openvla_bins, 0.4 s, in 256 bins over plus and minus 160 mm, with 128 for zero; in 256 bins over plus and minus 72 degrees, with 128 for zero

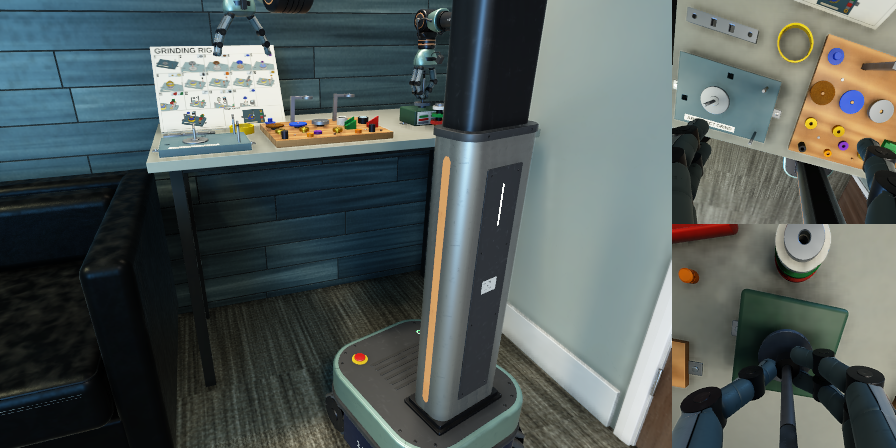R 310 -460 1506, 1 92 39, -84 22 -49, 10, tips 0 -14 145, 12 14 146, -12 14 146. L -263 -491 1203, 1 92 39, 85 -22 49, 126, tips 0 75 145, 12 -74 147, -12 -74 147. Base. Camera 1124, -1 -92 -39

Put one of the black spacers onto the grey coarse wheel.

128 134 131 128 128 128 0 128 123 130 128 132 129 128 132 129 128 128 128 128 128 128 255 128 128 128 128 128 128 128 128 128 128 128 128
